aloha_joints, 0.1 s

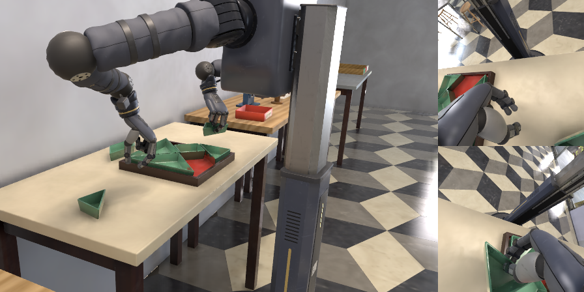R joints 45 59 -71 118 84 -89 -108, 327 -245 108, 22 -6 -97, -93 28 -23, 0, tips 15 41 124, 24 55 125, 7 54 125, -10 42 56, -22 42 51. L joints 65 60 -97 122 82 -68 -77, 327 222 104, 23 22 -95, 70 64 32, 19, tips 15 -30 124, 24 -64 125, 6 -64 125, -10 -41 66, -21 -39 60. Torso joints 800. Base. Camera -399 1044 491, 46 -84 -29, -87 -49 4
[1.132, 1.043, -1.694, 2.134, 1.428, -1.191, -1.339, 0.20, 0.015, -0.030, 0.124, 0.024, -0.064, 0.125, 0.006, -0.064, 0.125, -0.010, -0.041, 0.066, -0.021, -0.039, 0.060, 0.780, 1.023, -1.235, 2.060, 1.460, -1.560, -1.880, 0.00, 0.015, 0.041, 0.124, 0.024, 0.055, 0.125, 0.007, 0.054, 0.125, -0.010, 0.042, 0.056, -0.022, 0.042, 0.051, 0.800, 0.000, 0.000, 0.000]

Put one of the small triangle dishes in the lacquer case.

[1.144, 1.171, -1.702, 2.080, 1.536, -1.192, -1.583, 0.21, 0.015, -0.030, 0.125, 0.024, -0.064, 0.125, 0.007, -0.064, 0.126, -0.010, -0.041, 0.066, -0.021, -0.039, 0.060, 0.809, 0.879, -1.284, 2.081, 1.414, -1.618, -1.821, 0.01, 0.017, 0.059, 0.117, 0.022, 0.047, 0.122, 0.006, 0.045, 0.121, -0.010, 0.042, 0.057, -0.021, 0.042, 0.051, 0.799, 0.000, 0.000, 0.000]
